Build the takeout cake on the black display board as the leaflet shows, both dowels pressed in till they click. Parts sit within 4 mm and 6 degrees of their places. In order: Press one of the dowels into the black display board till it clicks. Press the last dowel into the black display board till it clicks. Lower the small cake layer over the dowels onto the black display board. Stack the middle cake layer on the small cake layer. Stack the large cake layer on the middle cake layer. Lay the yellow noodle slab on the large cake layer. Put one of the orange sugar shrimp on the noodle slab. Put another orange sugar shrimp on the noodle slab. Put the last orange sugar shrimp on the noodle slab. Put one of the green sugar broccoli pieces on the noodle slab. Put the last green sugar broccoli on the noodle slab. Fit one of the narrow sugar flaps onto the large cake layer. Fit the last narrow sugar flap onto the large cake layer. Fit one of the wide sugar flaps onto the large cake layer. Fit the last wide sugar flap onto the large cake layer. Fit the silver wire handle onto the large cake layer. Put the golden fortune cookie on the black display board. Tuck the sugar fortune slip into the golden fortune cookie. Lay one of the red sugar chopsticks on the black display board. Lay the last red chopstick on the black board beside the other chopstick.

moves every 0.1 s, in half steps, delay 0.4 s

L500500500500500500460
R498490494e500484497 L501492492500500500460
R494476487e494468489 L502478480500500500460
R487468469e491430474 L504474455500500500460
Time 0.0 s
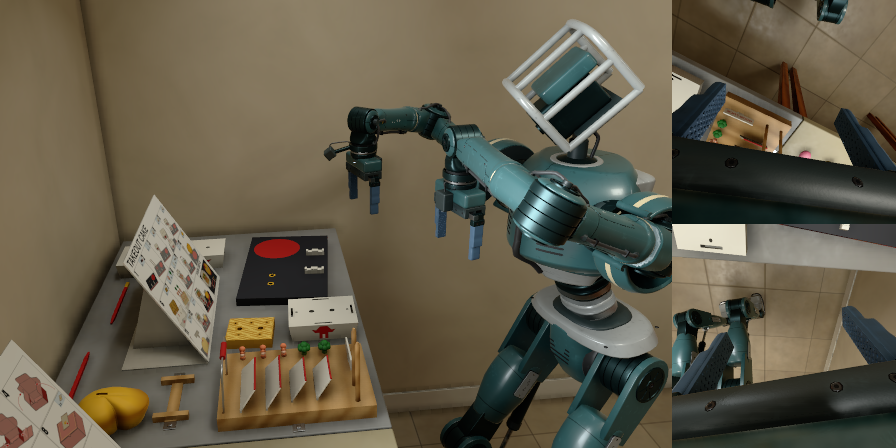C522 R518642628500600500460500592110e568602682 L562633542499600500541500409110e583586470

R478466445e479410455 L505480431500500500460
R473468426e466412440 L508490413500500500460
R467478416 L508498403500500500461
R463488411 L506506401
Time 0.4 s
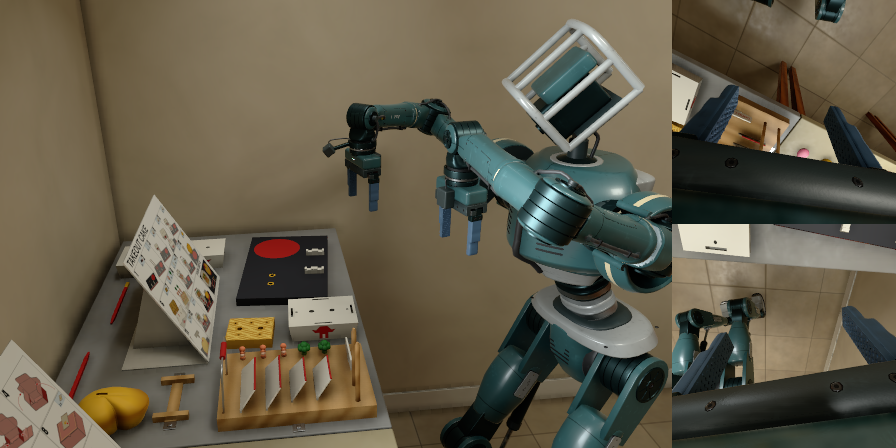C522 R517639626500600500460500592110e567598681 L562630539499600500541500409082e584585469

R463494408 L508512400
R462498407 L508516400e567532440
R463500408e445484424 L509520401499502498500e569532445
R463504408e435510434 L508522400e570534453
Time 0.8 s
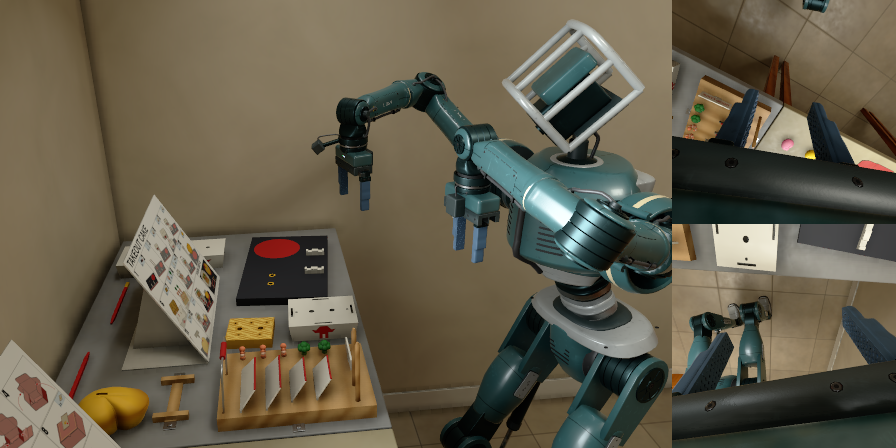C522 R510633609500600501460499592110e561579668 L564628519499600500541501409046e594588455

R463510411e434526436 L508526403e569536458
R464514418e439532439 L506528404500500500500e570536465
R468518427e448532444 L506532404e567534471
R474518444498502501500e465520451 L507536406
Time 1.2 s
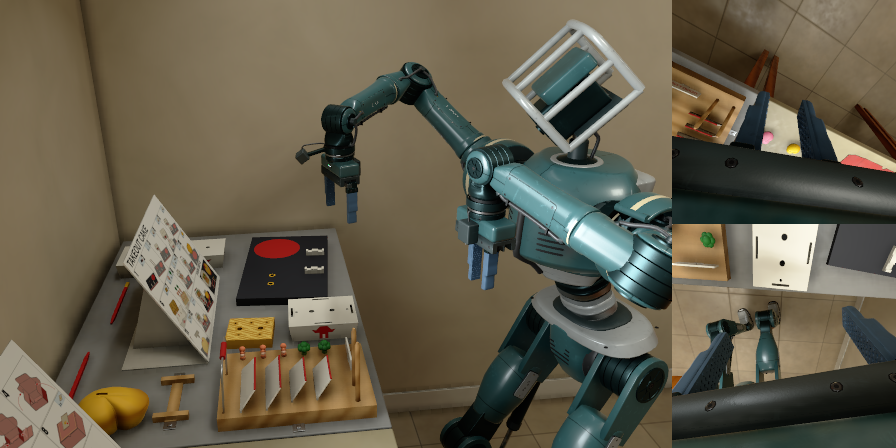C522 R502633589500600501460499592110e549570650 L566632497500600500540500409030e608596441

R482516463 L507540408
R489512481 L508544416
R495506491 L507548430
L502544449
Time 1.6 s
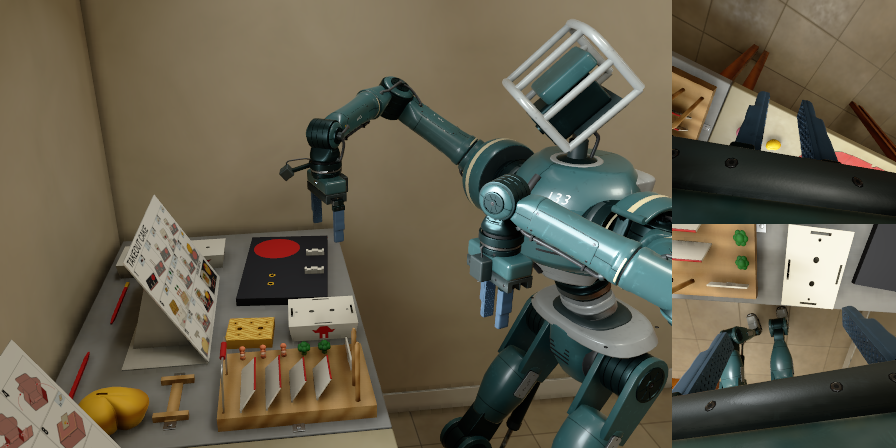C522 R496636571500600501460500592110e536576636 L568639476500600501540501409030e624604433

L500534469
R500500503 L501524486
hold
L500502500
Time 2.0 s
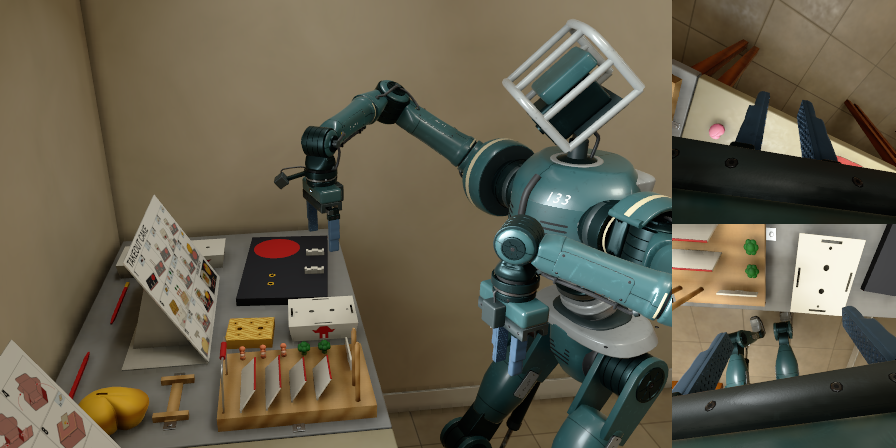C522 R494638567500600500460500592110e533577631 L570649459500600500540500408030e636611430

hold
hold
hold
B502497499
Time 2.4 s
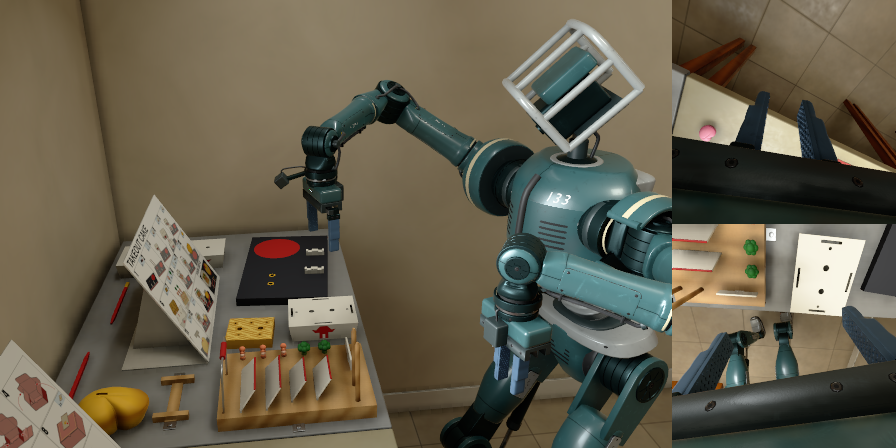C522 R494638567500600500461500592110e533577631 L570653456500600500540500408030e638613430

B504493499
B505490498
B507487498
B509484497
B511480497
B512477496
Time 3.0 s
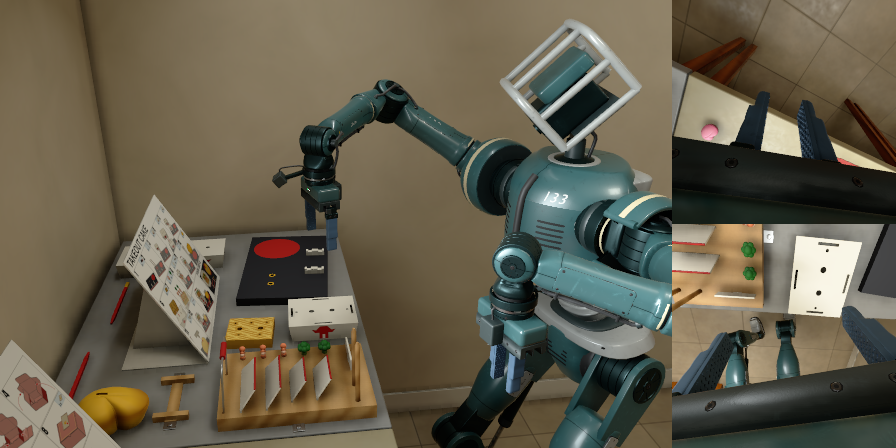C522 R492638569500600500461500592110e532577632 L568653457500600500540500408030e637613431

B513474495
B515472495
B516470495
B517468495
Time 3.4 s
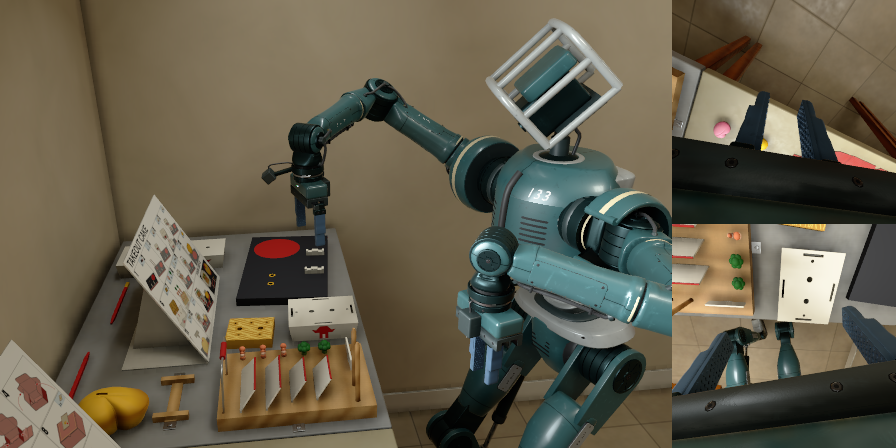C522 R485638575500600500462500592110e527577638 L560653463500600500539500408030e630613435

L500500500 B519466494
B519465493
B520463493
B520462494
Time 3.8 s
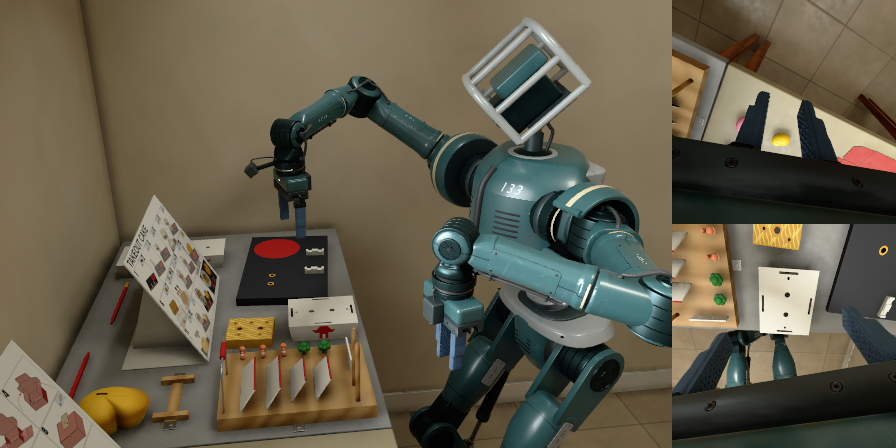C522 R474638586500600500463500593110e517577648 L547653473500600500538500407030e617613444

B520462494
B520462493
B521461493
B521461493
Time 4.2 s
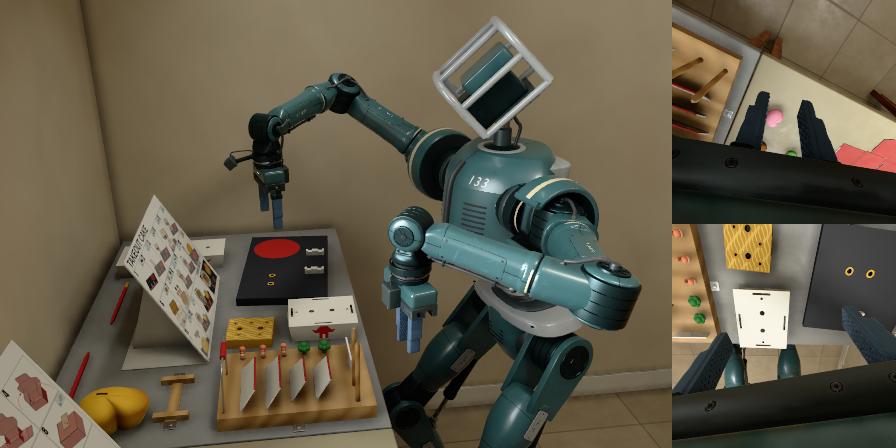C522 R460638601500600500465500594110e505577661 L531653486500600500536500407030e601613455

B520462493
B519464494
B519465494
B518467494
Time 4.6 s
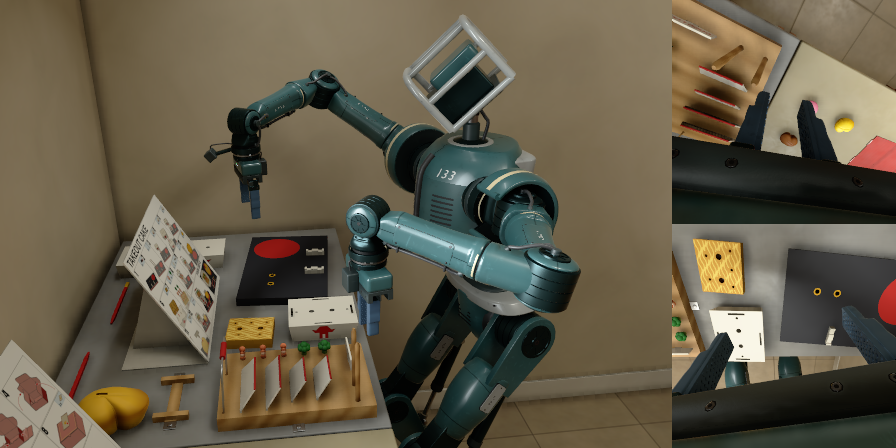C522 R446638616500600500467500594110e492577676 L514653500500600500534500406030e583613468

B517468494
B516470495
B515473495
B513476496
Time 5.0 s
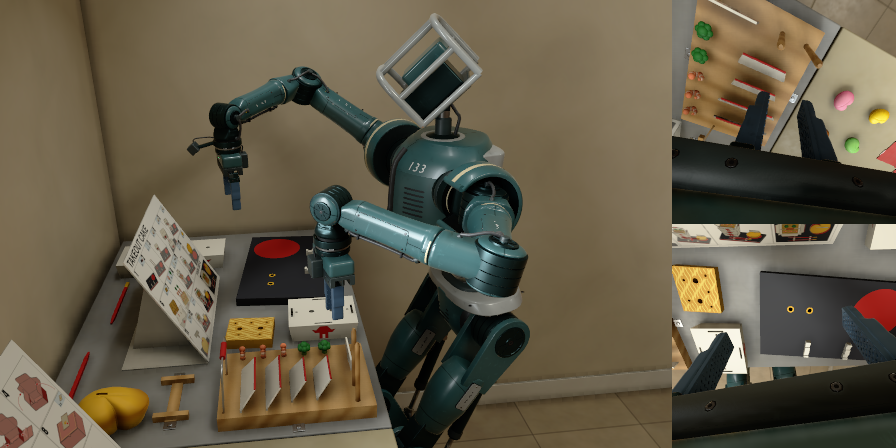C522 R433638631500600500469500595110e479577690 L499653514500600500532500405030e567613481

B512478496
B510481497
B508484497
B506488498
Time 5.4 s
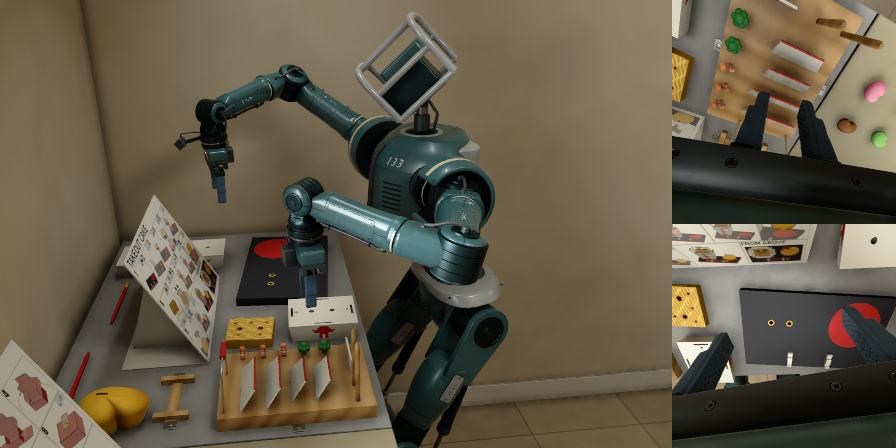C522 R422638643500600500470500595110e470577702 L487653525500600500531500405030e554613491

B505491498
B503494499
hold
hold
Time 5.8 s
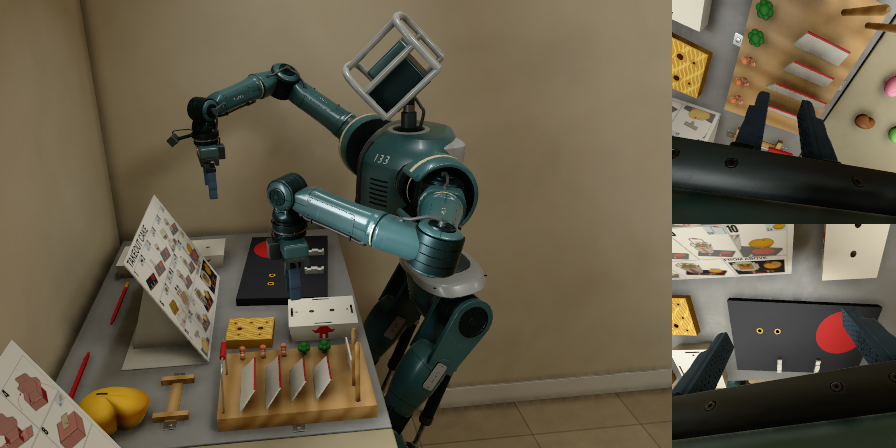C522 R416638651500600500471500596110e464577709 L479653532500600500530500405030e545613498

hold
hold
hold
hold
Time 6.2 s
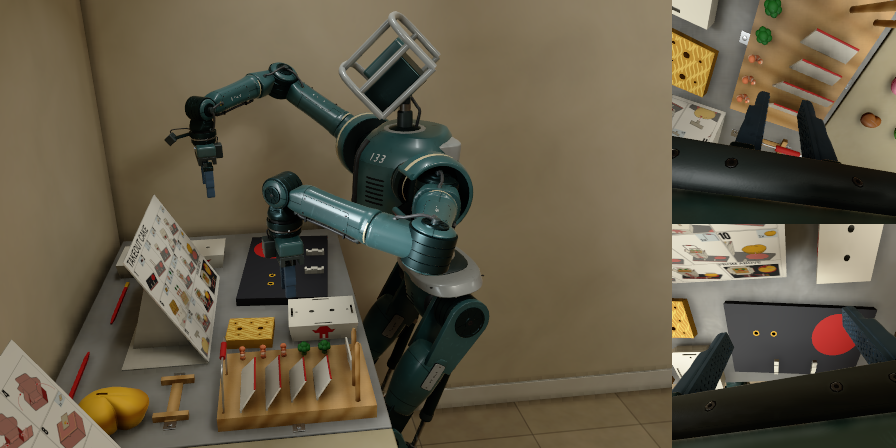C522 R415638653500600500471500596110e462577712 L478653534500600500530500404030e543613500

hold
R500504500 L500504500
R500518500e500518500 L500518500e500518500
R500536500e500536500 L500536500e500536500
R500544500e500544500 L500544500e500544500
R500538500e500540500 L500538500e500540500
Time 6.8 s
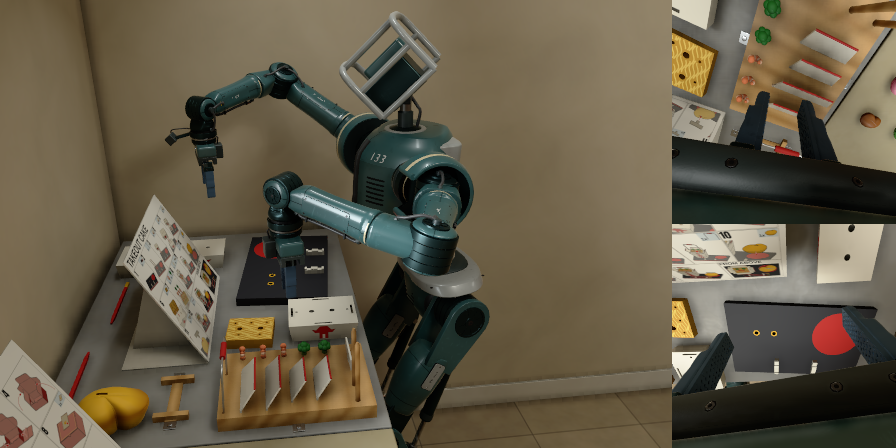C522 R415638653500600500471500596110e462577712 L478653534500600500530500404030e543613500

R500528500e500532500 L500528500e500532500
hold
hold
hold
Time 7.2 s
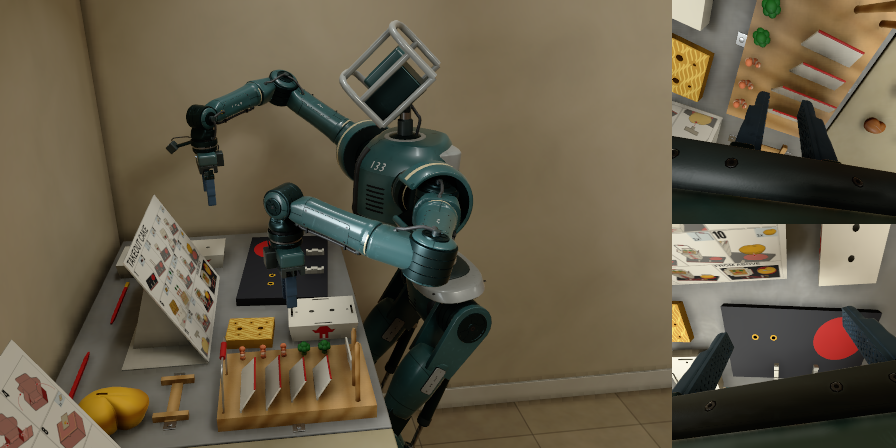C522 R415645653500600500471500596110e462583712 L478660534500600500530500404030e543619500

hold
hold
L503492497500494500500
L512482493500486500500
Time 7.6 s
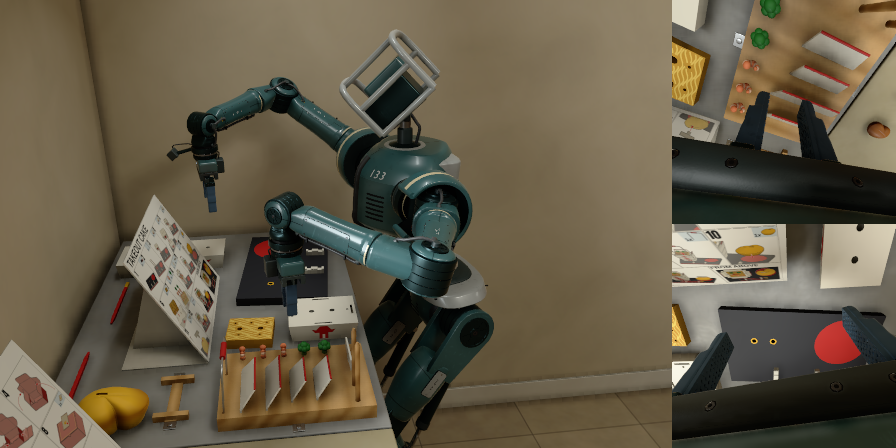C522 R415648653500600500471500596110e462587712 L478663534500600500530500404030e543623500

L542480481500472500500
L571486470500458500500
L586494463500450500500
L587502461500448500500
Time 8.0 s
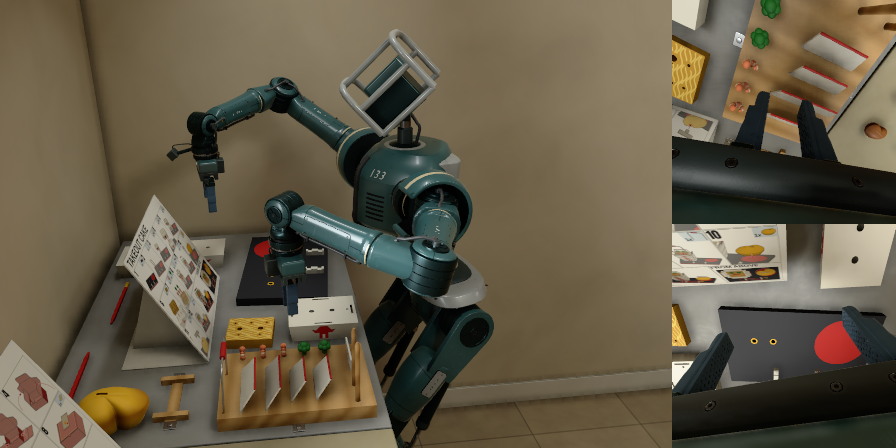C522 R415649653500600500471500596110e462587712 L478662533500600500533500406030e543623500

L577512465502454499500
L564518471502464499500
L546520480499476498500
L527518488499486498500
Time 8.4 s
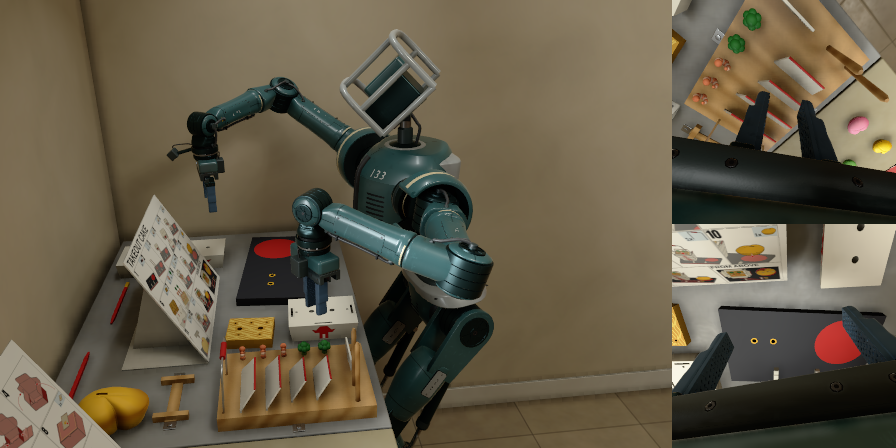C522 R415649653500600500471500596110e462587712 L494660527500600500561500421030e558624499

L512512495
L503504497
hold
hold
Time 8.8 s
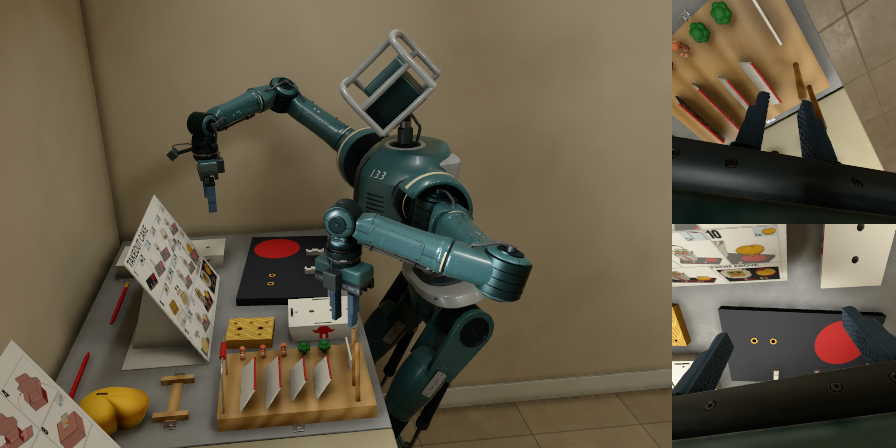C522 R415649653500600500471500596110e462587712 L506664521500600500578500438030e575627501

L505500493502500499500
L510500487504500499500
L511500485
L510502490503500500500
L506514495
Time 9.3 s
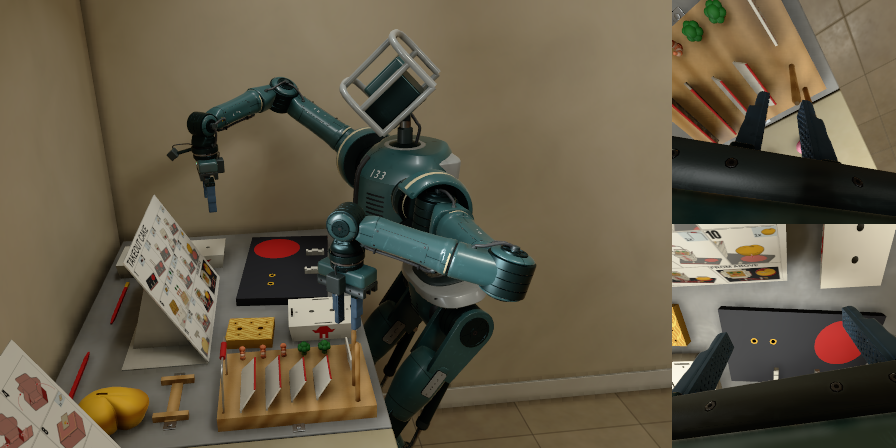C522 R415649653500600500471500596110e462587712 L507665521500600500579500439030e577627502

L502526499502500499500
L500532500
L500536500
L501536502
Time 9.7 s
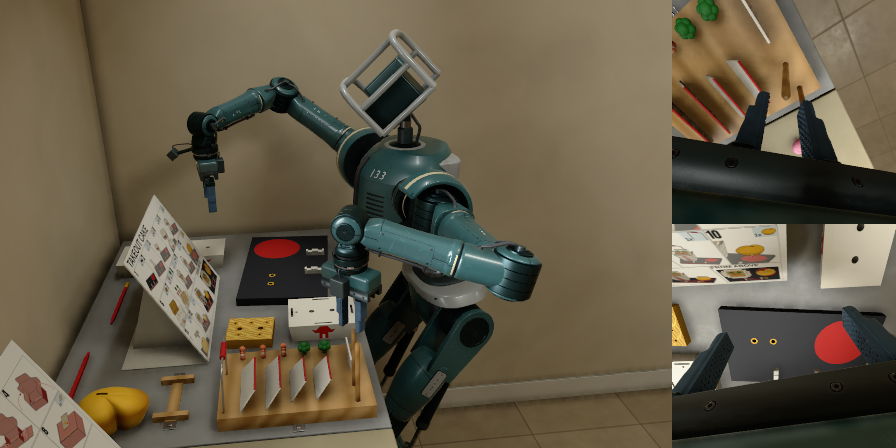C522 R415649653500600500471500596110e462587712 L509665518501600502579501439030e581627503

L501536502
L501536502
L500534500
L500530500
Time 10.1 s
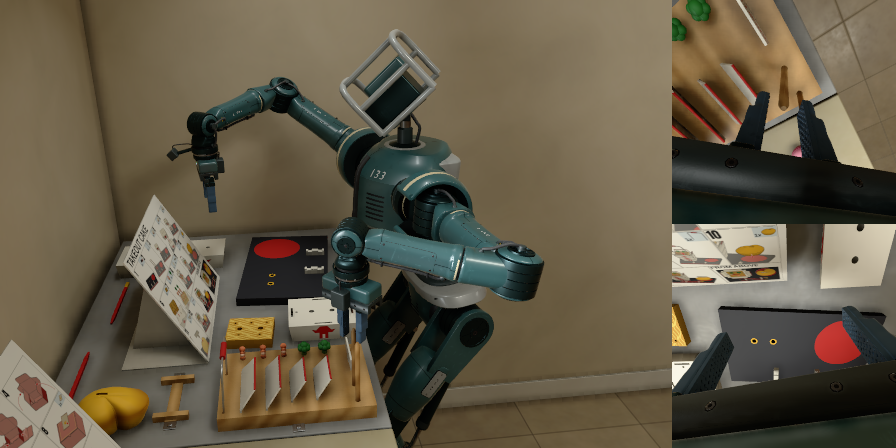C522 R415649653500600500471500596110e462587712 L510671518501600503579501439030e582628503

L500526500
L501514502
hold
hold
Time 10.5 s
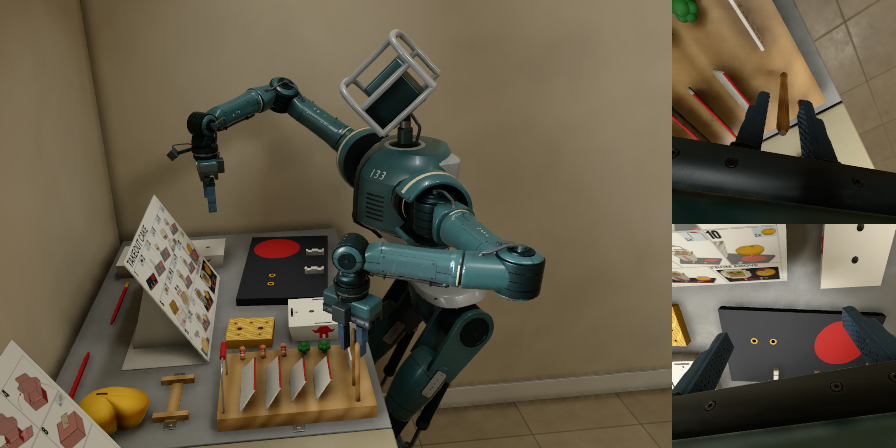C522 R415649653500600500471500596110e462587712 L510679518501600503579501439030e583628503

L500500500500500500470
hold
hold
hold
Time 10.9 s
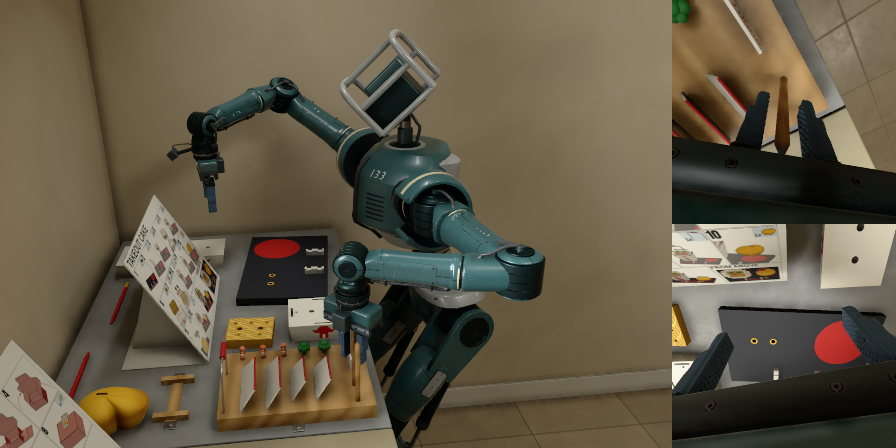C522 R415649653500600500471500596110e462587712 L510683518501600503579501439030e583628504

hold
hold
hold
hold
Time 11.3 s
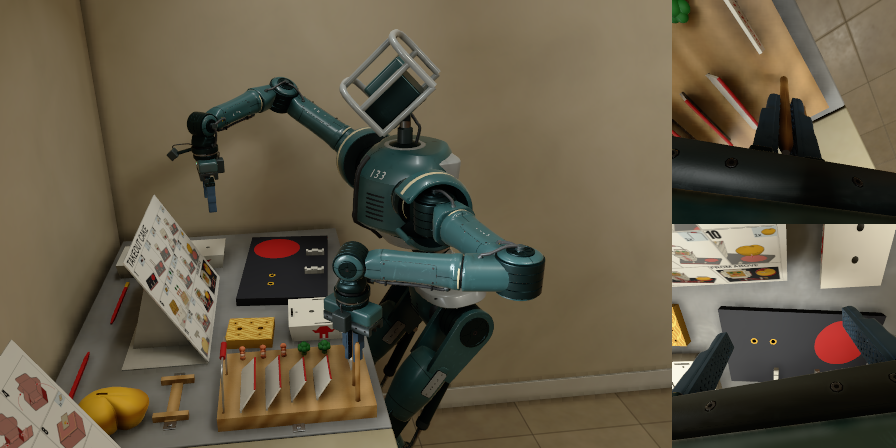C522 R415649653500600500471500596110e462587712 L510683518501600503579501439009e583628504

L498488501
L498476501
L500470500
L500468500
L499472498
L500478500
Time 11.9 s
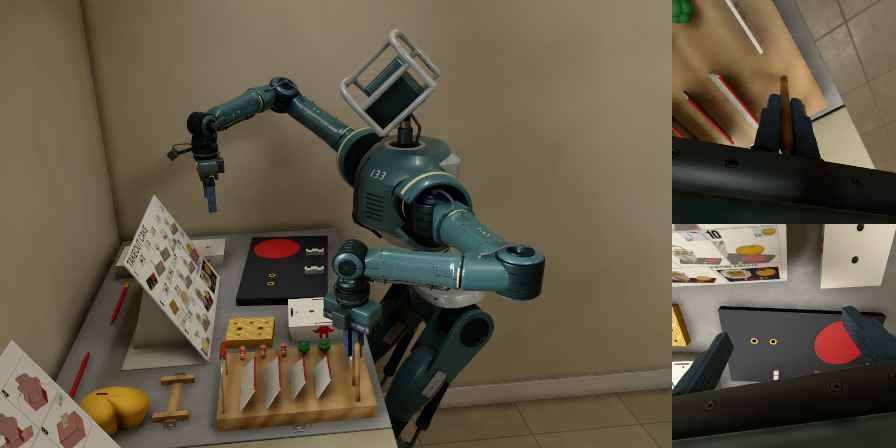C522 R415649653500600500471500596110e462587712 L510681518501600503579501439009e583628503

hold
L500498500
L500500500
hold
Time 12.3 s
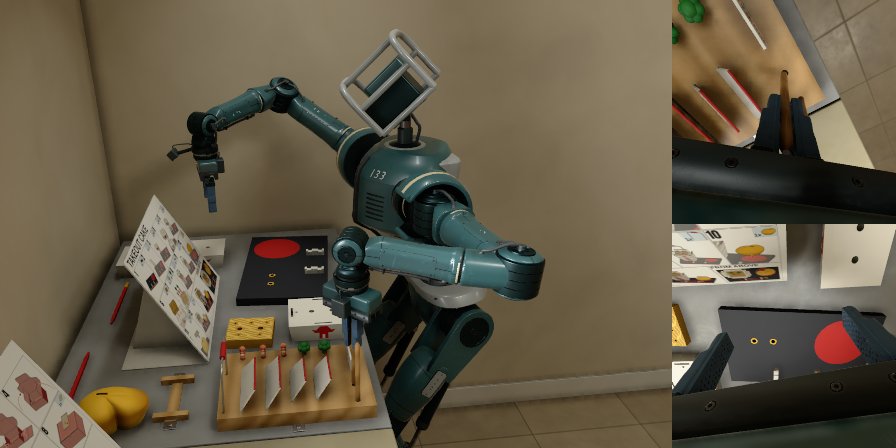C522 R415649653500600500471500596110e462587712 L510675518501600503579501439009e583627503

hold
R500492500e500492500 L500492500e500498500
R500478500e500478500 L500478500e500484500
R500462500e500462500 L500462500e500466500
R500452500e502454499 L500452500e500456500
R500446500e502452499 L500446500e500456500
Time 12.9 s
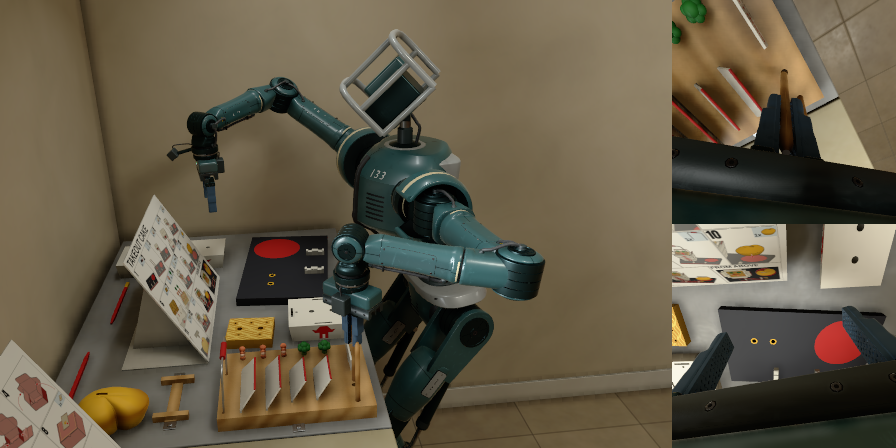C522 R415649653500600500471500596110e462587712 L510674518501600503579501439009e582627503

R500450500e503454500 L500450500e500458500
R500456500e500458500 L500456500e500458500
R500458500e500458500 L500458500e500458500
R500460500e500458500 L500460500e500458500
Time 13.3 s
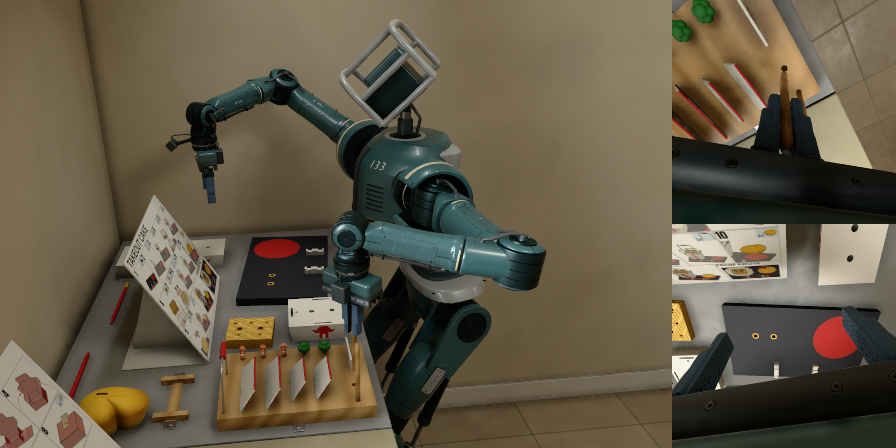C522 R415641653500600500471500596110e462580712 L510666518501600503579501439009e582621503

R500460500e500458500 L500460500e500458500
R500468500e498462501 L500468500e503458500
R500482500e498474501 L500482500e503468500
L500494500
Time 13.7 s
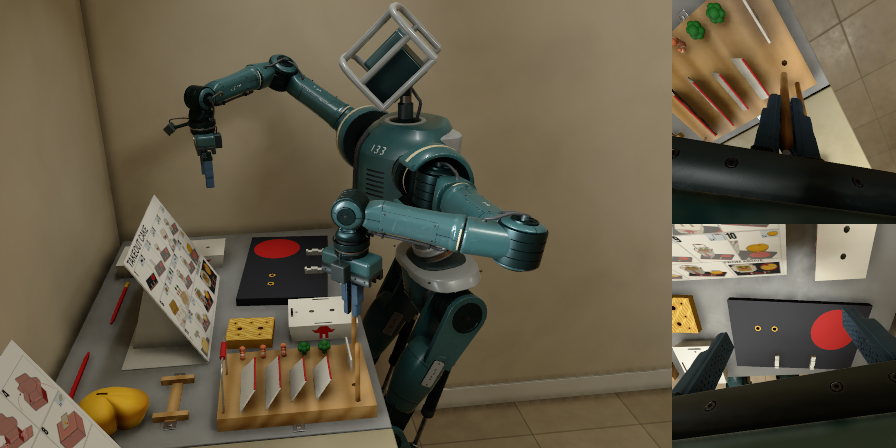C522 R415630653500600500471500596110e462570712 L510655518501600503579501439009e582612503

hold
hold
hold
hold
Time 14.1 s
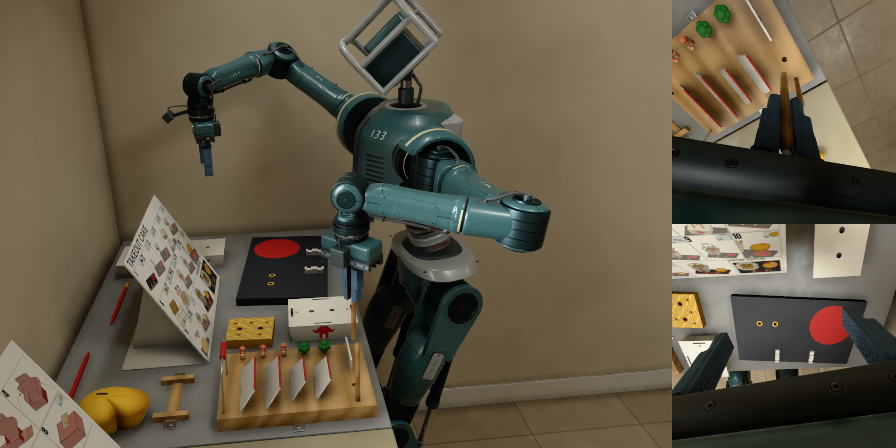C522 R415624653500600500471500596110e462562712 L510649518501600503579501439009e582603503

L496478508
L491458523
L478456552500502500500
L467464579
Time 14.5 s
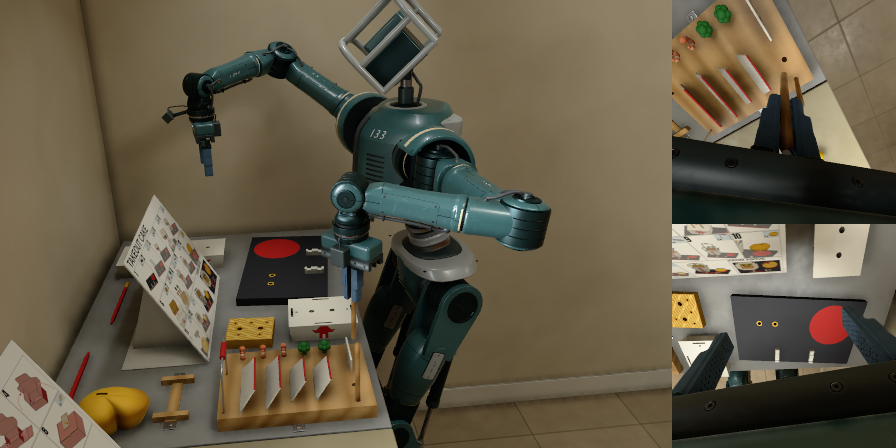C522 R415624653500600500471500596110e462563712 L510649518501600503579501439009e582603503

L461478594499502498500
L458490600e397480489
L458500600500502500500e397476495
L456506601
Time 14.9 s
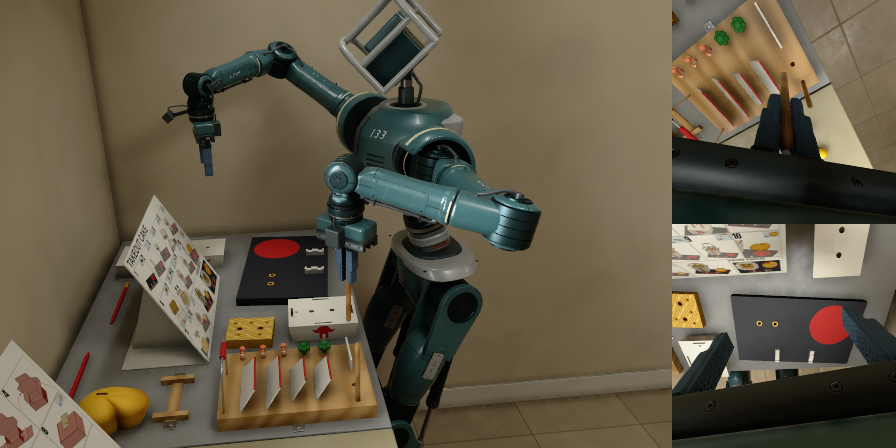C522 R415624653500600500471500596110e462562712 L507641526501600503579501439009e577602502

L456512601501502502500
L456516601501504502500
L458518600
L458520600500502500500
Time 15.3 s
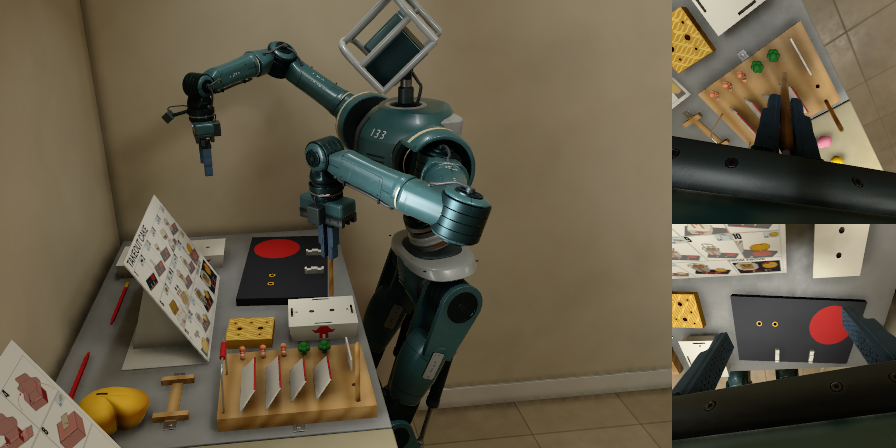C522 R415624653500600500471500596110e462562712 L497639548502600502578500438009e555598499

L457522598
L457524598501502502500e396494568
L457526598500504503500
L457526598
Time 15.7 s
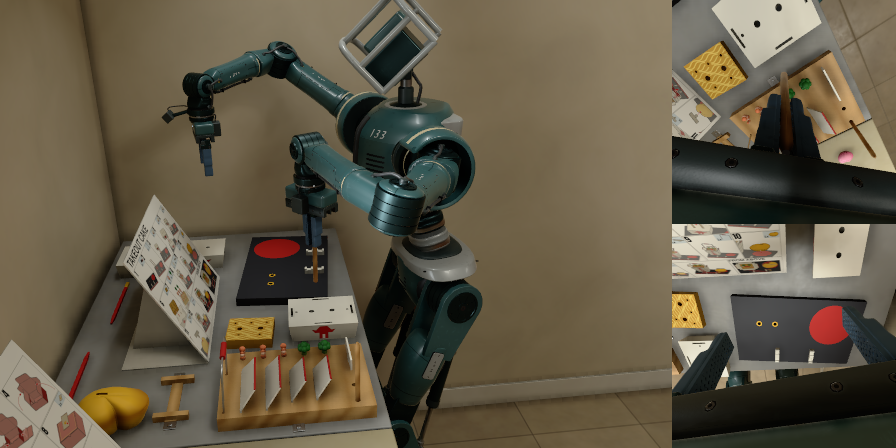C522 R415624653500600500471500596110e462562712 L488643570501600502577500436009e529596504

L457530595501502502500
L455532597501502502500
L457532595
L457534595501502502500
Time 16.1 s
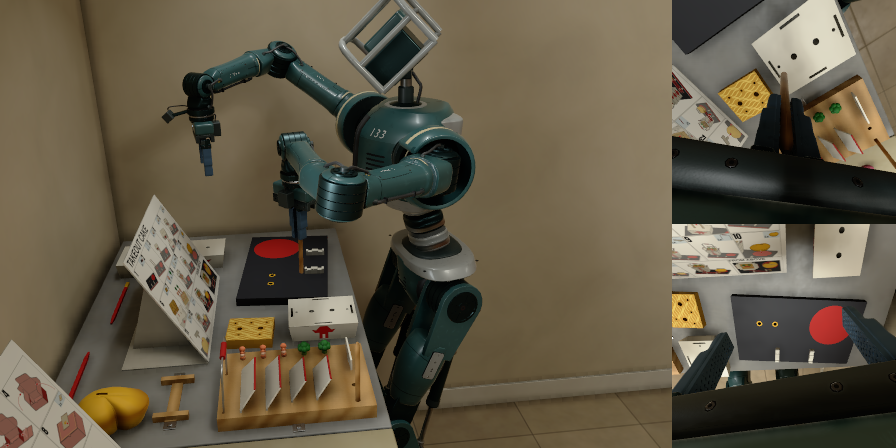C522 R415624653500600500471500596110e462562712 L478648592501600500575500434009e505595518

L457538595501504502500
L457538593
L457542593498502501500
L459546588
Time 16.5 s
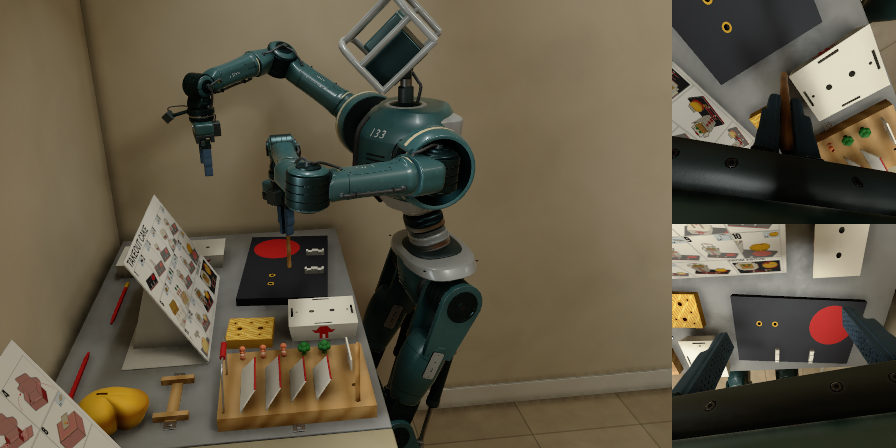C522 R415624653500600500471500596110e462562712 L469655613501600500575500433009e489598537

L463548580501502502500
L467550566
L477544545
L485534526
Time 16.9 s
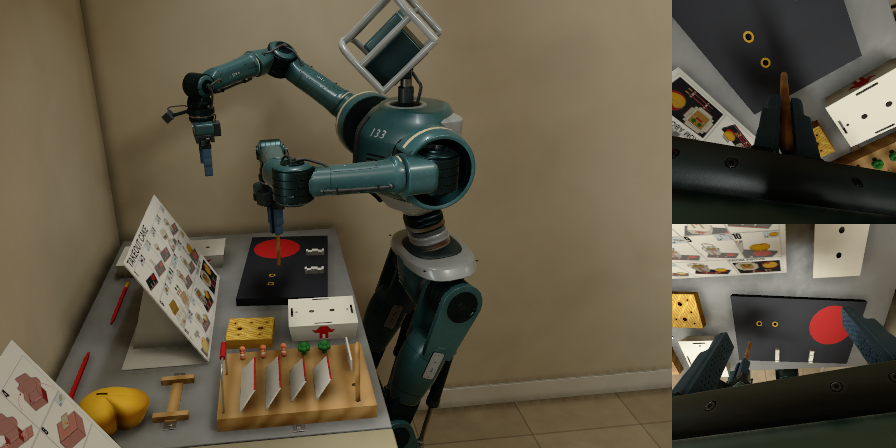C522 R415624653500600500471500596110e462562712 L460663633501600499573499432009e480603559

L492518509
hold
hold
hold
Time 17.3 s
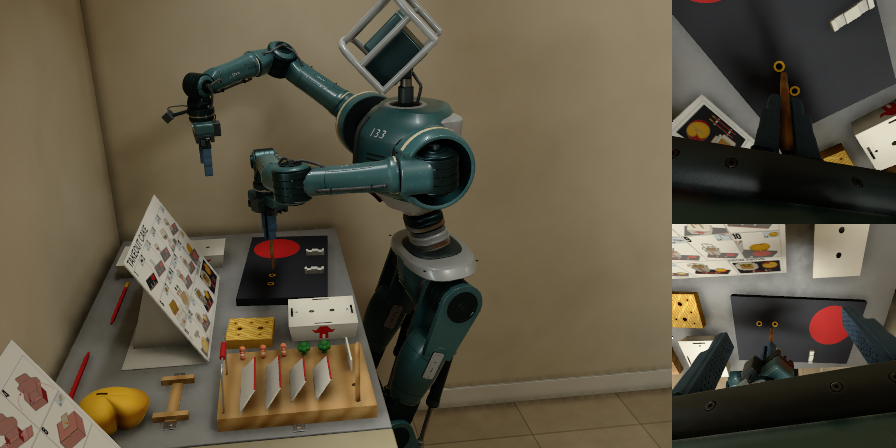C522 R415624653500600500471500596110e462562712 L455673646501600500573499432009e479609575

hold
L498514501
L500524503503500500500
L500526503
L500520500
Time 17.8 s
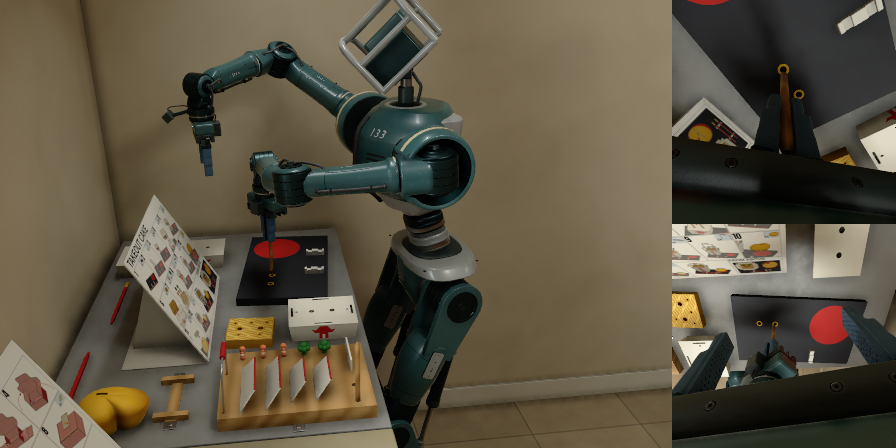C522 R415624653500600500471500596110e462562712 L454674647500600500573500431009e479610577

L500510500
hold
hold
L498508501
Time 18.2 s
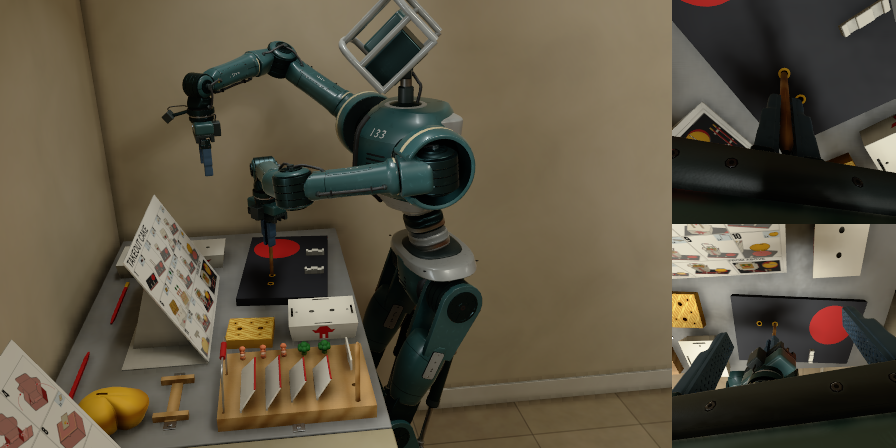C522 R415624653500600500471500596110e462562712 L454679647500600501573501431009e479612577

L498516501
L498520501
L498520501
L499522498
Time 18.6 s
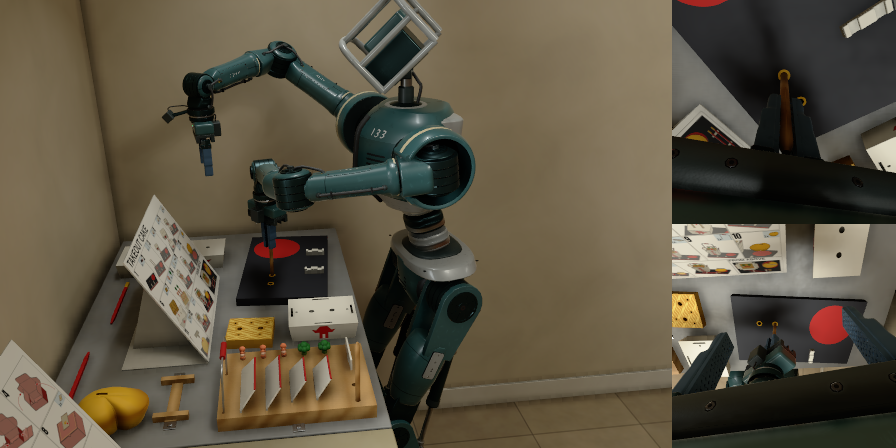C522 R415624653500600500471500596110e462562712 L454680647501600501573500431009e479613577

L497522500
L498514501
L500508500
L500502500
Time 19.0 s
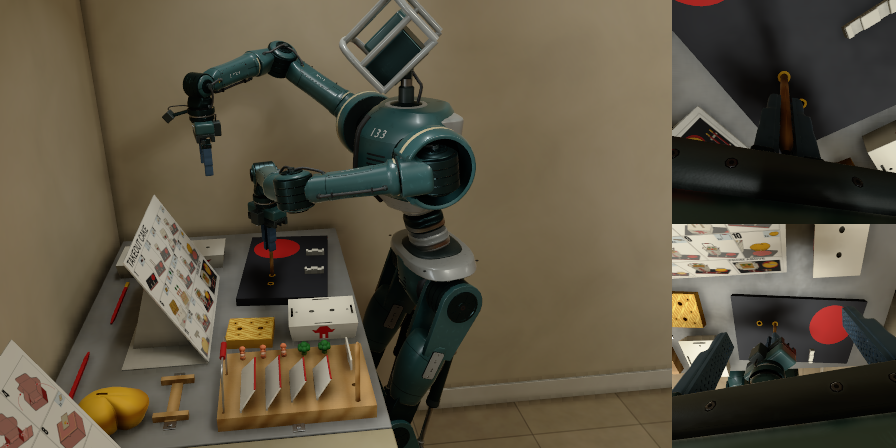C522 R415623653500600500471500596110e462562712 L454682647501600501573500431009e479614578

L499498498
L498496501
L498496501
hold
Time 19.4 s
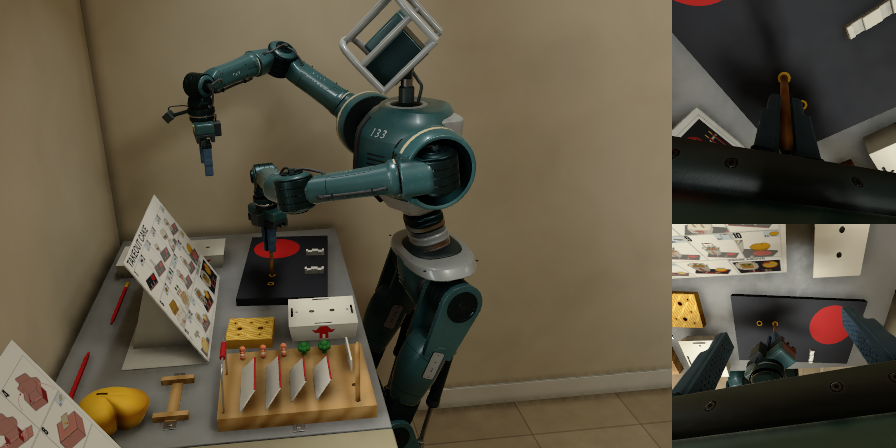C522 R415624653500600500471500596110e462562712 L454683647500600501573500431009e479614577

hold
L500496500500500503521
hold
hold
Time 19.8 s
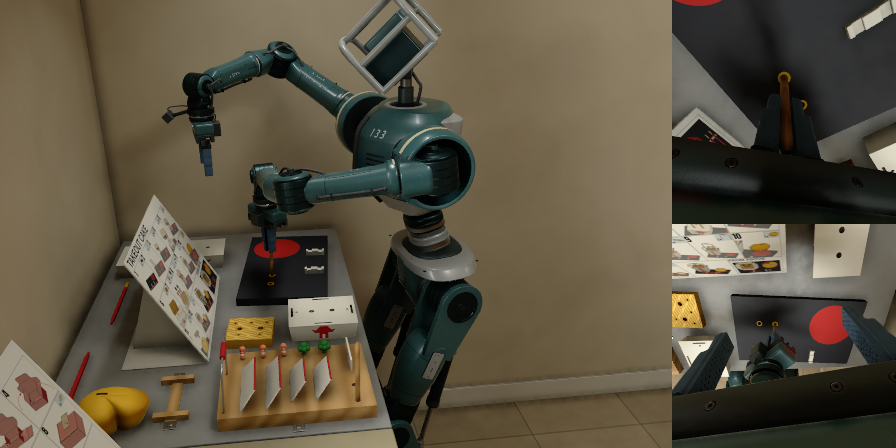C522 R415624653500600500471500596110e462562712 L454682647501600501573500431009e479614577

hold
hold
hold
L500490500
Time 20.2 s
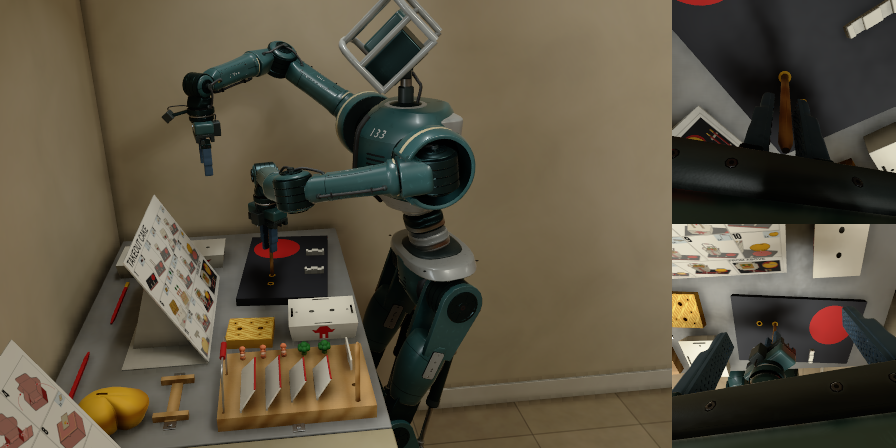C522 R415624653500600500471500596110e462562712 L454682647500600501573501431025e479614577

L500472500
L500454500
L500440497
L500428497
L502422493
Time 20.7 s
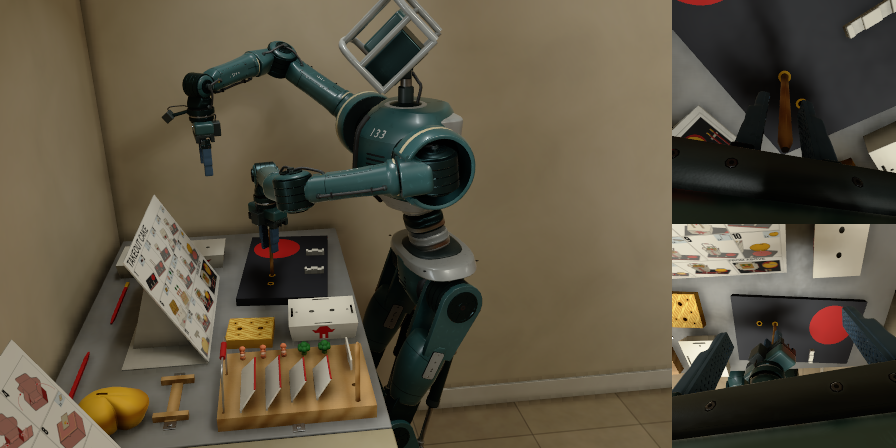C522 R415624653500600500471500596110e462562712 L454681647499600501573501431030e479613577

L508426475499502498500
L515434446
L522446422
L527458410500502500500
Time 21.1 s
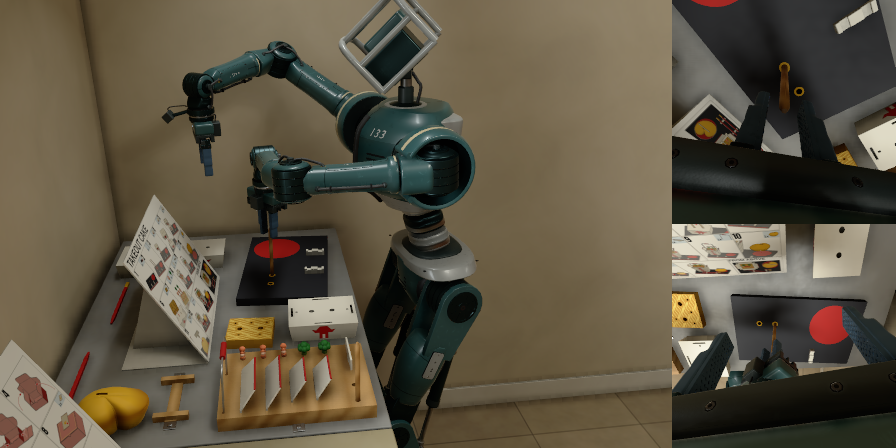C522 R415624653500600500471500596110e462562712 L454668647499600501573501431030e478607576

L527470405500504500500
L529476403499504498500
L528480402499504498500
L528482402499504498500
